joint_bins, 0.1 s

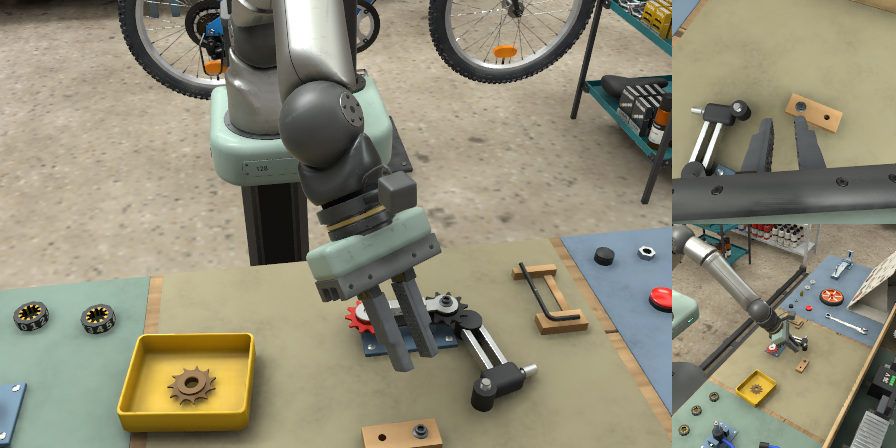R joints -10 33 -9 91 -131 -26 -63, 727 100 954, 58 29 -76, 47 -88 2, 20. Torso joints 440. Base. Camera 1128 -21 1426, -78 10 -62, 13 99 -1

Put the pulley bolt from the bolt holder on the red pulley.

121 131 124 130 133 145 140 45 128 128 128 128
